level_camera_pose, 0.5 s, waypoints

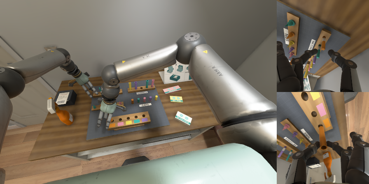R -179 543 272, -27 96 -1, -16 -5 -98, 13, tips 0 -15 144, 23 79 144, 0 16 146, -23 79 144. L -362 582 518, 25 96 10, -50 4 87, 28, tips 0 24 145, 23 -102 129, 0 -22 147, -23 -102 129. Base. Camera 713, 0 78 63, 100 0 0
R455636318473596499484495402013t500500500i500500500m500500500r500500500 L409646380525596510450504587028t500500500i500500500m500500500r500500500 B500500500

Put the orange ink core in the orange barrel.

R456640319473596497483492402000t500509496m500484494 L409650380525596510450504587012t500492500i500499500m500509500r500499500
